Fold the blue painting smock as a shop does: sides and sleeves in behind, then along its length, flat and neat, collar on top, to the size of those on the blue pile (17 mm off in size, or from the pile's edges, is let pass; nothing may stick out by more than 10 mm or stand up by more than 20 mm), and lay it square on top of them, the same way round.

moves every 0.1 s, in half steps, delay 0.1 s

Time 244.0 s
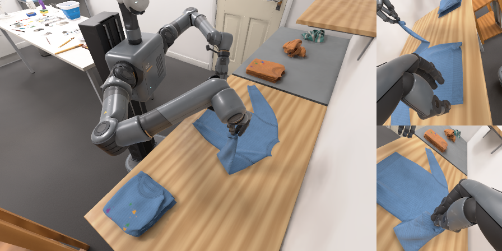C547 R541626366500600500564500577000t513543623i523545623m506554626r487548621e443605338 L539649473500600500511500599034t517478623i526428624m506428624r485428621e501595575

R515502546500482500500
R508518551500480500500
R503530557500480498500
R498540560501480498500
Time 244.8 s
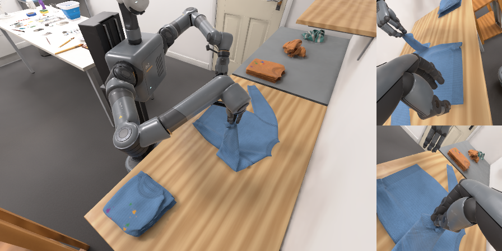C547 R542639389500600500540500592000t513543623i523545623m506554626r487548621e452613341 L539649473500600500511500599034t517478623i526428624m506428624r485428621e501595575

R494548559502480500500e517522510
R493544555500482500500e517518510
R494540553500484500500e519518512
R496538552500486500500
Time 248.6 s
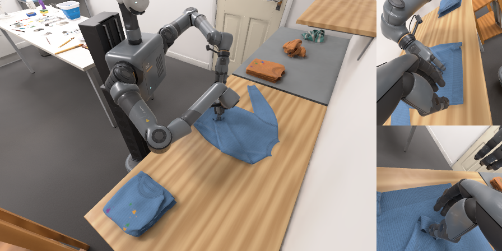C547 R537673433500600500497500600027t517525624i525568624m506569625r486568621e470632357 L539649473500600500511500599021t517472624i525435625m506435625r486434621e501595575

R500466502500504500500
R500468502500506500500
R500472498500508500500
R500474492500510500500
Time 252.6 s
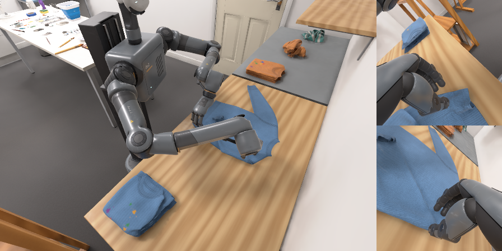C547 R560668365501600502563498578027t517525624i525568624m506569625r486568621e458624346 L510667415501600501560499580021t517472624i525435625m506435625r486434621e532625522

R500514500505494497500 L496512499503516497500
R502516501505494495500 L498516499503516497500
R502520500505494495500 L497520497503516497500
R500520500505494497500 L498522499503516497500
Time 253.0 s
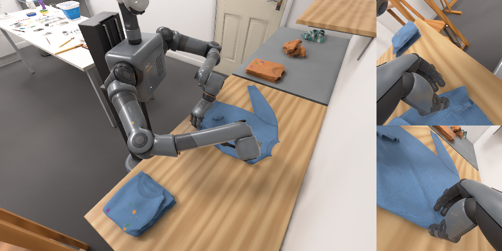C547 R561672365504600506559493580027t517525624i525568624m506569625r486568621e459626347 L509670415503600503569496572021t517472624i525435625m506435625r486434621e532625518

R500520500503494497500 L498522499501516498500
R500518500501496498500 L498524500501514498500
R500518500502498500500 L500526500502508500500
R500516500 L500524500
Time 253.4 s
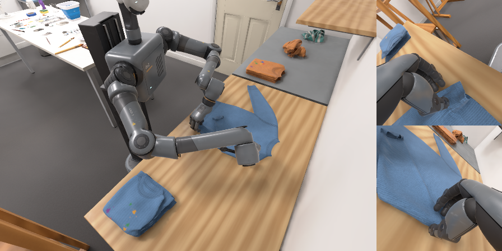C547 R561676365506599508556490582027t517525624i525568624m506569625r486568621e459628348 L509675415505600504576493564021t517472624i525435625m506435625r486434621e532626515

R498510500 L500514500
L500506500
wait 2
R500508502t501505500i500496500m500495500r500496500 L504504501t500494500i500504500m500505500r500505500
R503506505 L505504505
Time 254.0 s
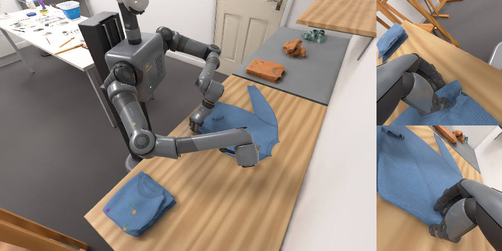C547 R561677365506599508556490582026t516526624i525568624m506569625r486568621e459629349 L509678415505600504577493564021t517473624i525435624m506435625r486434621e532627514

R506506507i500496500m500495500r500496500 L508504506t500494500i500504500m500505500r500505500
R506506507t500505500i500496500m500495500r500496500 L507504504t500493500i500504500m500505500r500505500
R504504507t500505500i500496500m500495500r500496500 L505504505t500494500i500504500m500505500r500505500
R504504507t500505500i500496500m500495500r500496500 L505504505t500494500i500505500m500506500r500505500
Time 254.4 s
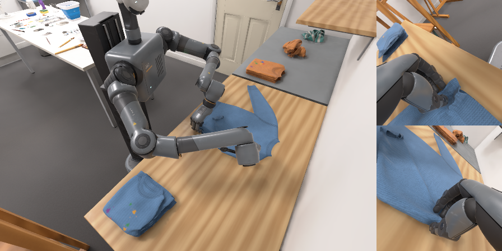C547 R561677366506599508556490582016t517530624i525563625m506562625r486563621e460629349 L510677416505600504577493564008t517466624i525440625m506441625r486441621e532627515

R503504505t500506500i500496500m500495500r500496500 L505504503t500493499i500505500m500506500r500505500
R503504505t500506500i500496500m500495500r500496500 L505504503t501493500i500505500m500506500r500505500
R506504507t500506500i500495500m500495500r500495500 L505504503i499506499m500506499r500505500
R506504507t500507500i500495500m500494500r500495500 Lt500498499i499507499m500507498r500505500
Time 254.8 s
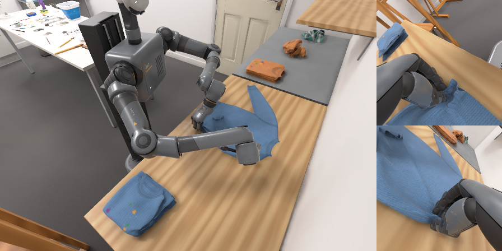C547 R562677367506599509556490582005t517535624i524558625m506556625r486558621e461629349 L511677416505600504577493564000t516462625i524444625m506446626r487447621e532627516

R506504507t500507499i500495500m500494499r500495500 Li499507499m500503498r500505500
R506506507t500508499i499495500m500494499r500495500 Li499507498
Rt500506499i499494499m500494499r500495500 L502506501t502479494i499508497m500507497
Rm500497499r500495500 Lt505466486i499515493m500511495
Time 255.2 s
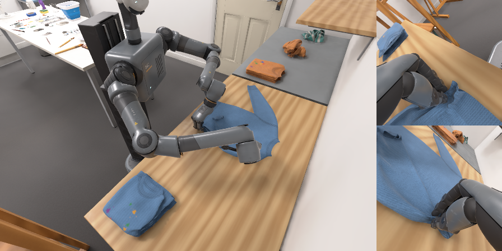C547 R563677369506599509556490582000t516537625i524554625m506552626r487552621e461629350 L511677416505600504577493564000t516464625i524448625m506447626r487452621e532627516

Rt502522493i499490496m500493496 Lt507456477i498521488m500515492
R500506500t505536484i499483492m500489494 Lt507457477
Rt507545476i498477488m500486492
hold
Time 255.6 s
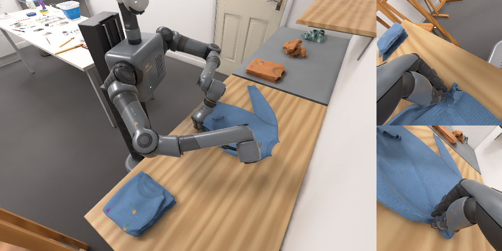C547 R563677369506599509556490582000t516537625i524552625m506552626r487548621e461629350 L511677417505600504577493564000t515461625i524449624m506446626r487453621e532627516

hold
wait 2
R502502500 L500500498500496500500
R504498499498500500500 L497494495499492502500
R506494499497502503500 L494490491497488503500i498519490
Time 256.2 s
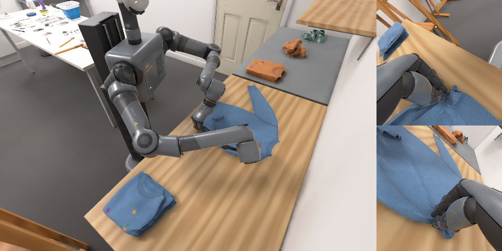C547 R563677369506599509556490582000t515538625i524552625m506552626r487548621e461630350 L511677416505600504575493565000t514461624i524450624m506446626r487453621e532627516

R506492499497502503500 L494486491497486503500
R504490499497502503500 L491486490497484503500e501496504
R504488499497502503500 L489490490497484503500e501496504
R504488499496502501500 L487492489497486503500
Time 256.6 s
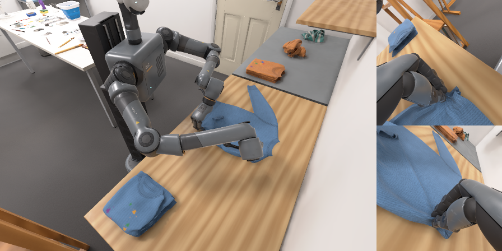C547 R564675368504600506557493582000t515539625i524551625m506552626r487548621e463628350 L509674414503600502568497574000t514460624i524451623m506446626r487453621e532627517

R504490499496502501500 L487492489497486503500
R504492499497502503500 L489494490497488503500
R504494499 L490498494499490502500
R502496500498502500500 L495500495
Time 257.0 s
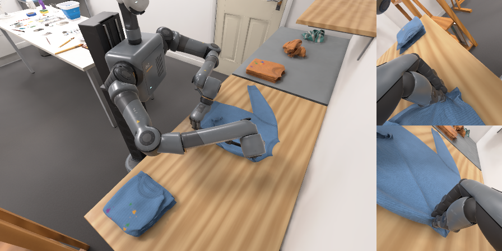C547 R565673368502600503559496581000t515539625i524551625m506552626r487548621e464627350 L506673412500600500559500580000t514460624i524451623m506446626r487453621e532628518

hold
hold
hold
hold
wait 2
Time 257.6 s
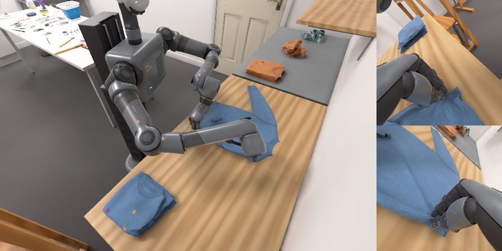C547 R565673368502600503559497581000t515539625i524551625m506552626r487548621e464626350 L506673411500600500559500581000t514460624i524451623m506446626r487453621e532628518

R503494505 L501494506
R509488510499500502500 L504490509
R513484513495500503500 L505488513
R516486515495500503500 L506488517
R516486517 L508490517500498500500
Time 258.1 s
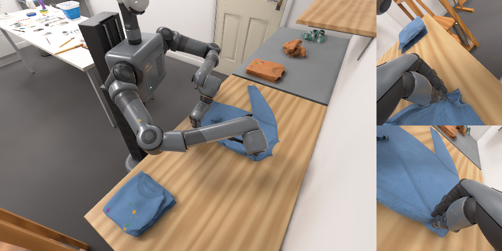C547 R567670370501600501559499581000t515539625i524551625m506552626r487548621e466625351 L507671413500600500559500581000t514460624i524451623m506446626r487453621e532627519

R514490517e516488506 L510492516
R514490515 L508492517500498500500
R512494514 L507494513500498500500
R506496509 L504498507
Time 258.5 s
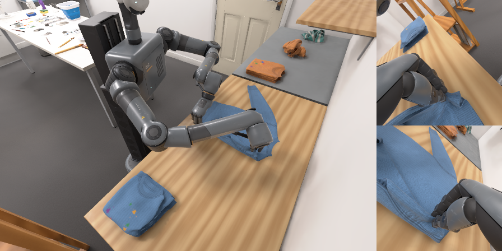C547 R570668374500600500559500581000t515539625i524551625m506552626r487548621e471623353 L509669417500600500558500582000t514460624i524451623m506446626r487453621e532625524

hold
hold
hold
hold
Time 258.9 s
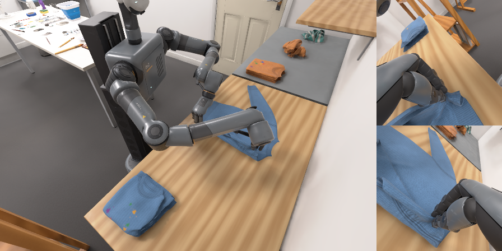C547 R571667374500600500559500581000t515539625i524551625m506552626r487548621e471623353 L509669417500600500558500582000t514460624i524451623m506446626r487453621e532625524

hold
hold
R506502507 L503502505
R510504516500502500500 L507504511
R513506521500504500500 L510506514
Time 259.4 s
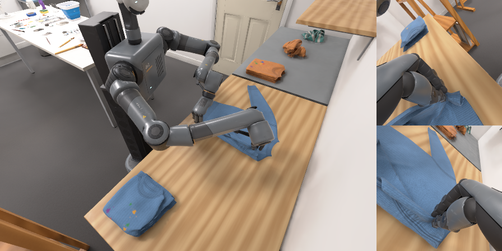C547 R572668375500600500559500581000t515539625i524551625m506552626r487548621e471623354 L510669418500600500558500582000t514460624i524451623m506446626r487453621e531625525

R516508523500504500500 L512508516
R518510522500504500500 L512510516
R517512521500504500500 L512510516
R515514521500504500500 L510512516
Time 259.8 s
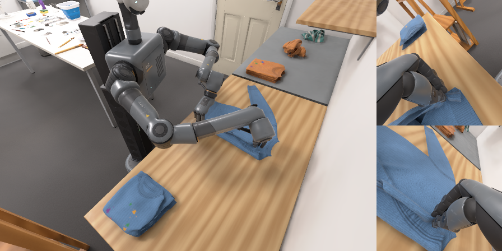C547 R576670381500600500562500578000t515539625i524551625m506552626r487548621e475624357 L513672422500600500558500582000t514460624i524451623m506446626r487453621e530626529

R513514520500504498500 L510514514
R511514518500504498500 L507512511
R510514514500504500500 L506510509
R506508507 L503506505
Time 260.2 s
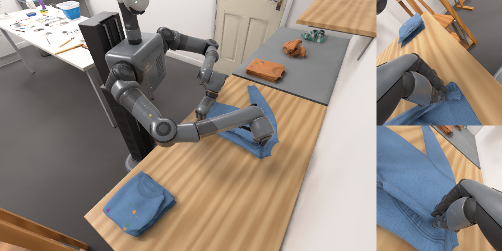C547 R578673384500600500564500577000t515539625i524551625m506552626r487548621e476626359 L514674424500600500558500582000t514460624i524451623m506446626r487453621e530626531

hold
hold
hold
hold
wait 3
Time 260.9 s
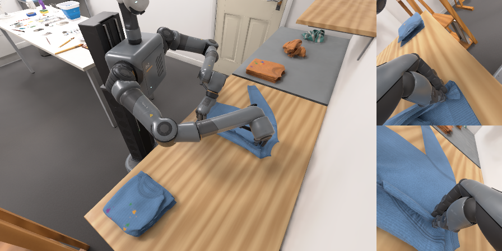C547 R579674385500600500565500576000t515539625i524551625m506552626r487548621e477626360 L515674425500600500558500582000t514460624i524451623m506446626r487453621e530627532

R500502500 L497500497
L494500493
R500504502 L494502491
R500504502 L494502491
R500504502 L492502492
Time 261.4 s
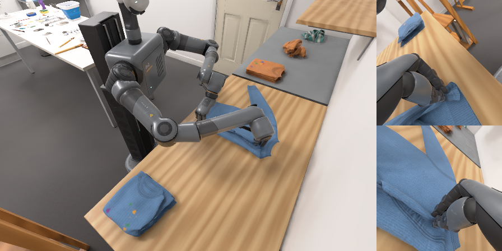C547 R579674385500600500565500576000t515539625i524551625m506552626r487548621e477626360 L514675423500600500558500582000t514460624i524451623m506446626r487453621e530627530

L494504493
R500504500 L497506495
L497508497
hold
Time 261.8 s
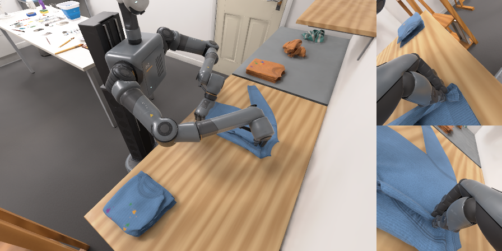C547 R579675385500600500565500576000t515539625i524551625m506552626r487548621e477627360 L513675422500600500558500582000t514460624i524451623m506446626r487453621e530628529

hold
R502500500 L500502500
hold
hold
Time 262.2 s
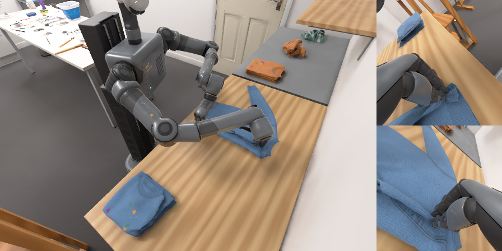C547 R579675385500600500564500576000t515539625i524552625m506552626r487548621e477627360 L512676422500600500558500582000t514460624i524451623m506446626r487453621e530628529

R500500500
Rt508542477i498478489 Lt508459478i499517491m500515492r500499500
Rt506531485i499486493m500492494r500505501 Lt506472486i499508495m500508494r499494501
Rt503508495i500504499m500505498r499514501 Lt503498497i501490501m500492499r499484501
Rt502490499i501513500m500512500r499516500 Lt503516499i502482501m500482500r498477500
Rt502487499i501515500m500513499r499511499 Lt503521500i502478501m500483499r498481500
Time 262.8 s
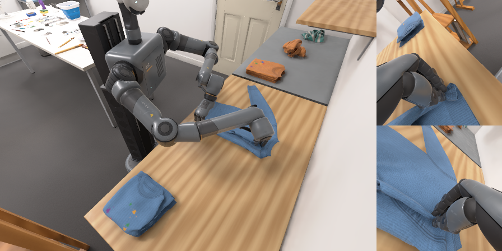C547 R579675385500600500565500576001t516540623i524557624m506558625r486559622e477627360 L512676422500600500558500582004t516461622i524443624m506438625r486438622e530628529

Rt501484501i501513500m500511500r499508499 Lt501523500i502483500r499489499
Rt500493500i500505500m500504499 Lt500511500i501492500m500497499
Rm500501500 Lt500502500i500499500
Rt500501500i500498500m500499500
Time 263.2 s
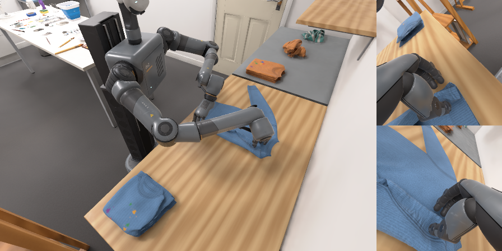C547 R579675385500600500565500576025t517526623i525568625m506567624r486567621e477627360 L512676422500600500558500582038t517481623i526427624m506427624r485428621e530628529

Lt500498500
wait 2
R500498500 L500496500
R500486502 L500482502
R500472502 L500466502
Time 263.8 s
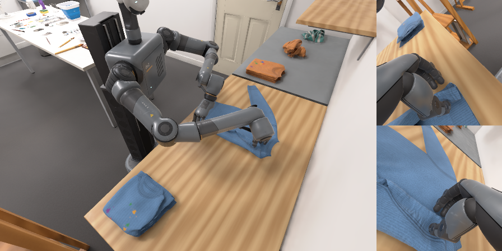C547 R579674385500600500565500576023t517527623i525566624m506567624r486567621e477626360 L512675422500600500558500582035t517479623i526428624m506428624r485427621e530627529

R500464502 L503460503500498500500
R500462502 L506458507500496500500
R496462501500504500500 L513458511500492500500
R490460502500508500500 L523460517500490500500e503472520
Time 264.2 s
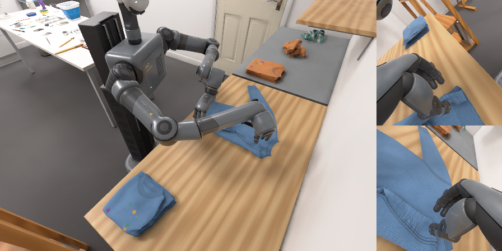C547 R579667386500600500565500576023t517527623i525566624m506567624r486567621e477624359 L514667423500600500556500583035t517479623i526428624m506428624r485427621e531625530

R480458503500510500500 L535458525500490500500
R470456503500512500500e470482468 L542458531500490500500
R460456504500512500500 L550464537500488500500
R452458507500512500500 L555468542500488500500
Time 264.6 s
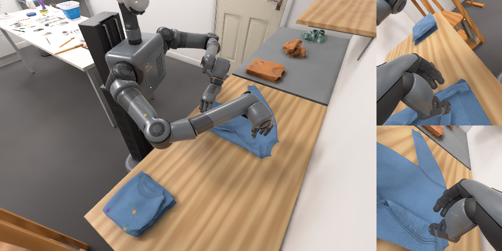C547 R573656386501600500572500570023t517527623i525566624m506567624r486567621e470620352 L523656430500600499548500588035t517479623i526428624m506428624r485427621e530617539

R450464508500512502500 L558474544502488501500
R449470510500512502500 L558480544502486501500
R451478510500512500500 L555486542500486500500
R451482512500510500500 L553490543500486500500
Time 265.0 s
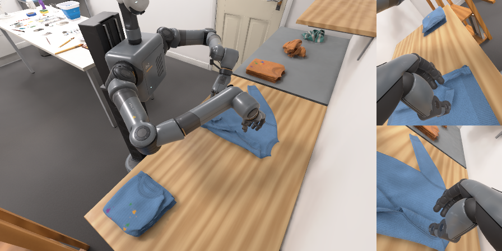C547 R563650388500600500577500563023t517527623i525566624m506567624r486567621e462618347 L534652439500600500540500592035t517479623i526428624m506428624r485427621e528615545

R449486512500506502500 L552492545502484500500
R449486512500506502500 L554494545502484500500
R449488512500506500500 L554496545500486500500
R450488514500506500500 L553494543500486500500
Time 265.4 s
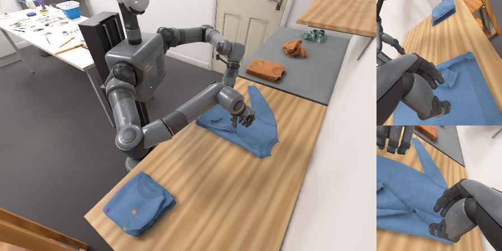C547 R551647391500600500581500559023t517527623i525566624m506567624r486567621e453617342 L546650448500600500529500596035t517479623i526428624m506428624r485427621e524612552

R448490515500506502500 L552494543500486500500e487482522
R448490515500506502500 L552496545500486500500
R448492515500506500500 L550496546502486500500
R450494514500506500500e456476490 L548498544502486500500
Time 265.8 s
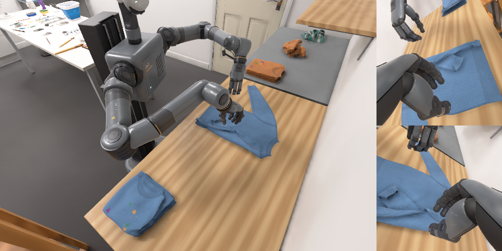C547 R540645394500600500584500555023t517527623i525566624m506567624r486567621e443613339 L558649458499600500518501598035t517479623i526428624m506428624r485427621e521609558

R450496514500506502500e461472493 L547498542500488498500
R452496514500506502500 L544498539500488498500
R454496515500504500500 L542498537502488500500
R458496514500504500500 L539500536502490500500
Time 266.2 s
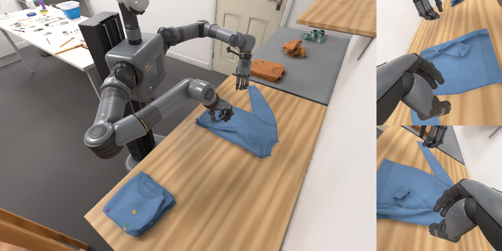C547 R529644397500600500586500551023t517527623i525566624m506567624r486567621e434608337 L568649468500600500508500600035t517479623i526428624m506428624r485427621e518608561

R462498511500504502500 L537500532500492500500
R467500510500504502500 L531500527500492500500
R481500507 L518500516
hold
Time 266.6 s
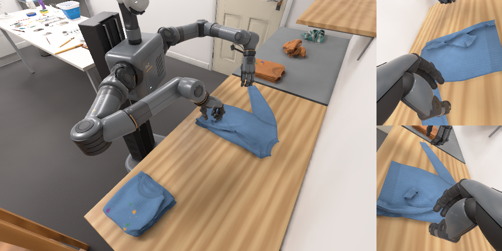C547 R521643400500600500588500548023t517527623i525566624m506567624r486567621e426602337 L575649474500600500502500600035t517479623i526428624m506428624r485427621e517608562

hold
hold
hold
L499498502
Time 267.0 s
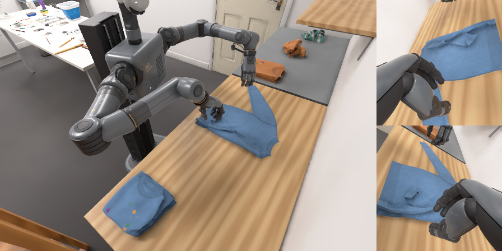C547 R521644400500600500588500548023t517527623i525566624m506567624r486567621e426602337 L576649474500600500502500600035t517479623i526428624m506428624r485427621e517608562

R501500504 L499498504 B500500498
L499500506500498500500 B500500496
R503500503500498500500 L499502506 B500500492
R505498505 L498500509500498500500 B500500488
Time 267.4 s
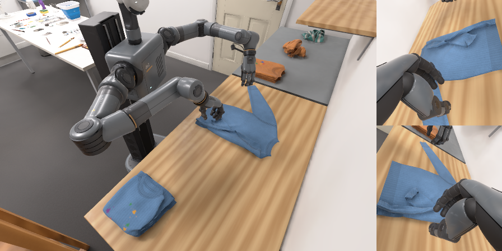C547 R521644400500600500588500548023t517527623i525566624m506567624r486567621e426603337 L575649475500600500502500600035t517479623i526428624m506428624r485427621e517607562

R506500509500498498500 L499498513500498500500 B500500485
R509500512500496498500 L498498519500496500500 B500500484
R512500518500494500500 L498500527500494500500 B500500482
R515500521500494500500 L500502535500494500500 B500500481
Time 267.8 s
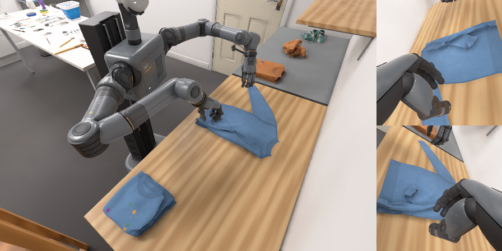C547 R519644398500600500589500546023t517527623i525566624m506567624r486567621e423605337 L575648471500600500504500600035t517479623i526428624m506428624r485427621e519606560

R516500523500492500500 L501500537500494500500 B500500479
R518500524500492500500 L499500539500492500500e477476524 B500500478
R519500526502492500500 L498500542500492500500 B500500478
R519498528500492500500 L498500544500492500500 B500500478
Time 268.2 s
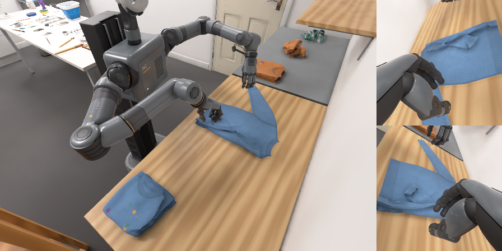C547 R519644397500600500589500546023t517527623i525566624m506567624r486567621e423610337 L576649470500600500505500600035t517479623i526428624m506428624r485427621e520603560

R521498528500492500500 L499500546500492500500 B500500478
R521500528500492500500 L499500546500492502500 B500500479
R519500528500492500500 L500498543500492502500 B500500481
R519500526500492498500 L500500541500492500500 B500500483
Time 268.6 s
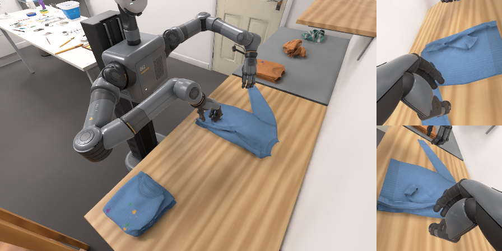C547 R519644397500600500589500545023t517527623i525566624m506567624r486567621e423614338 L576649470500600500505500600035t517479623i526428624m506428624r485427621e520597559

R518500524500492500500 L497500540500492500500 B500500485
R516498523500492500500 L499498537500492500500 B500500487
R515500521500494500500 L499500531500494500500 B500500490
R512500518500496500500 L498500527500496500500 B500500493
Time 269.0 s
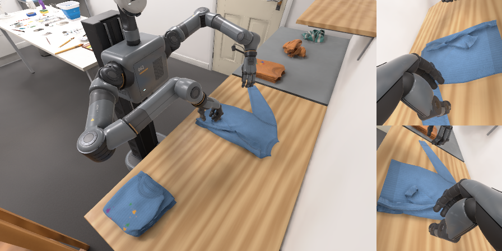C547 R519643398500600500588500547023t517527623i525566624m506567624r486567621e424616339 L576648471500600500504500600035t517479623i526428624m506428624r485427621e518591559

R509500512500496500500 L499500521500496500500 B500500496
R507500511 L500500516
R506500509501498498500 L499500513500498502500
R503500505 L500500508500498500500
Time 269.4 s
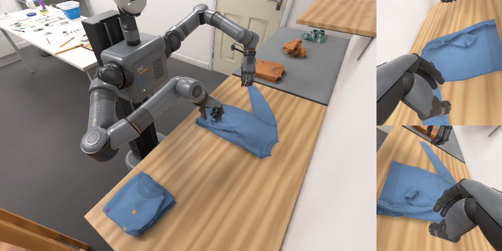C547 R521644400500600500588500548023t517527623i525566624m506567624r486567621e427617340 L575649474500600500502500600035t517479623i526428624m506428624r485427621e516587559

R503500503500498500500 L499500506
hold
hold
R489508505499494502500 L506500509m500501500r500501500
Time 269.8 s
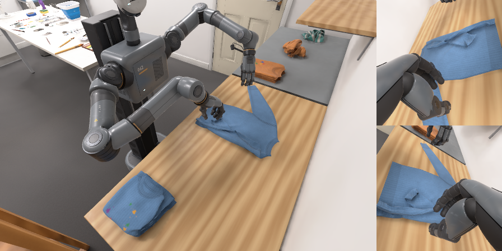C547 R521644400500600500587500549023t517527623i525566624m506567624r486567621e427617340 L575649475500600500502500600035t517479623i526428624m506428624r485427621e515586559

R477518508497488503500 L514500515t500496500i500504500m500504500r500504500
R474526510497486503500 L517500519
R472532511497484505500 L519502520500498500500
R472538511495480505500 L520504522t500497500
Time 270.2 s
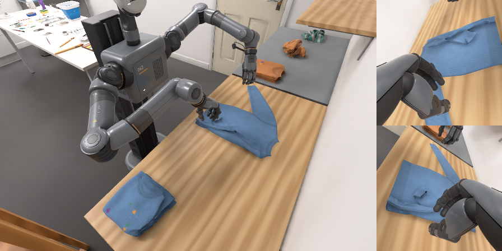C547 R517648402498600498583503556023t517527623i525566624m506567624r486567621e426618340 L578649479500600500502500600028t517476623i526431624m506431624r485431621e515586559

R472542513495478505500 L520504524t501487497i500506499m500504499
R476544512496478507500 L523504525t500501500i500499500m500500501
R480546511496480507500 L523504525500498500500t500492498i500505499m500503499
R488548509495480505500 L523506525t499506502i500497501m500498501
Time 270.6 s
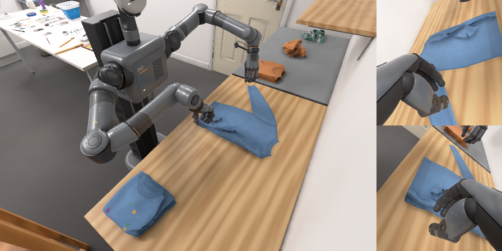C547 R510659405494600493571510570023t517527623i525566624m506567624r486567621e424621340 L584650485500600499500501600021t517471622i525434624m506433624r485431621e516587559

R492548508495480505500 L523508525i500498501m500499500
R496546509497482505500 L523510525502498500500
R500544510499488502500 L523510525
R503540512500492500500 L522510523
